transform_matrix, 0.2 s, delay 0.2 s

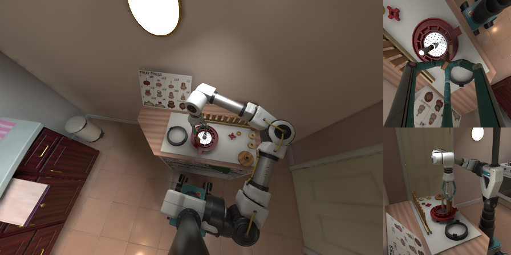R 445 86 199, 1 -3 -100, -47 88 -3, 6, tips 0 -15 199, 5 4 197, -5 4 197. Base. Camera 103 13 946, 43 13 -90, 28 -96 0
matrix: -0.883 -0.469 0.014 0.445 -0.470 0.882 -0.030 0.086 0.002 -0.033 -0.999 0.199; gripper: 0.006; thumb: 0.000 -0.015 0.199; index: 0.005 0.004 0.197; middle: -0.005 0.004 0.197
base: 0.000 0.000 0.000

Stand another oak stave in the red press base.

matrix: -0.885 -0.466 0.004 0.440 -0.466 0.884 -0.031 0.085 0.010 -0.029 -1.000 0.198; gripper: 0.004; thumb: 0.000 0.004 0.192; index: 0.003 -0.009 0.194; middle: -0.001 -0.011 0.193
